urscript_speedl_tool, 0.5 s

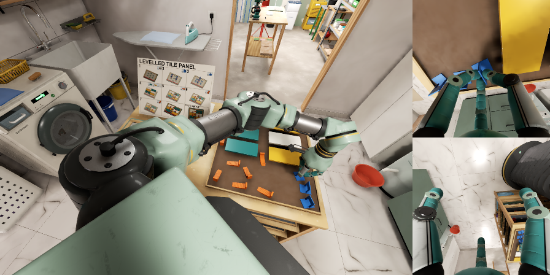R 551 375 -231, 0 100 0, -65 0 76, 142, tips 0 -82 147, 71 41 147, -71 41 147. L 391 594 312, 0 100 0, -7 0 100, 4, tips 0 11 147, 7 -5 147, -9 -6 146. Base. Head 50 50. Camera 642, 0 76 64, 100 0 0

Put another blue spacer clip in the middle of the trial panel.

speedl(in_tool([0.000, -0.001, 0.000, 0.00, 0.00, 0.00]), a=5) # right
rq_move(0) # right
set_thumb([0.000, 0.000, 0.000]) # right
set_index([0.000, 0.000, 0.000]) # right
set_middle([0.000, 0.000, 0.000]) # right
speedl(in_tool([0.135, 0.045, -0.109, -0.01, -0.01, -0.26]), a=5) # left
rq_move(255) # left
set_thumb([0.000, -0.016, -0.008]) # left
set_index([-0.019, 0.012, -0.013]) # left
set_middle([0.016, 0.010, -0.011]) # left
set_base([0.000, 0.000, 0.000])
set_head([0.00, 0.00])
